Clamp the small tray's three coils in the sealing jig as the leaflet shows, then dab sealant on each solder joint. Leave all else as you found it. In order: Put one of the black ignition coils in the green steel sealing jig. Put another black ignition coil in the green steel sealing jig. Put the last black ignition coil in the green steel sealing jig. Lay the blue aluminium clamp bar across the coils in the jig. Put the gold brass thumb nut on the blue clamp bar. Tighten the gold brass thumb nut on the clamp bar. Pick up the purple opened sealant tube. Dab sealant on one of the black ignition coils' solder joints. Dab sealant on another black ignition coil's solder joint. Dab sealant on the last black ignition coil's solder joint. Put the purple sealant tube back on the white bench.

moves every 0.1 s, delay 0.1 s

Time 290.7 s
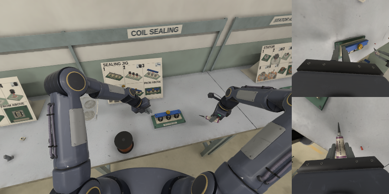C549 R600664350488599505558503582030e597554289 L506669366557582508581443511009e437564320 E500549

R501508501511499513500
R500509501511499513500
R500510501511499514500
R499510501510499513500
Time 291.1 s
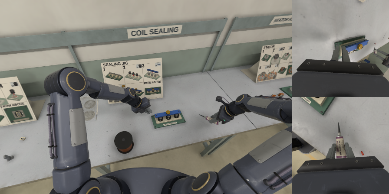C549 R600668351471594517556502583030e607560284 L506669366557582508581443511009e437564320 E500549

R499511501508499510500
R498514500506499507500
R498516499
R499516499501500501500
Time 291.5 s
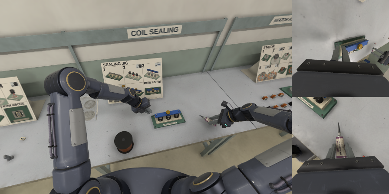C549 R600674351455584529555500584030e616569280 L505669366557582508581443511009e437564320 E500549

R499513500
R500509499
R500506498
R499503499
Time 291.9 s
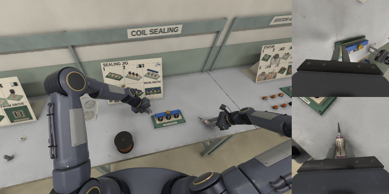C549 R600679351454584530555500584030e618574281 L505669366557582508581443511009e437564320 E500549

R499501499
hold
hold
hold
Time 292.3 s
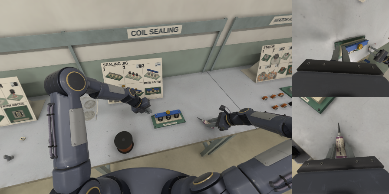C549 R600681351454584530555500584030e619575281 L505669366557582508581443511009e437564320 E500549

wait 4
R498499499500500500514
R498499499500500500508
hold
hold
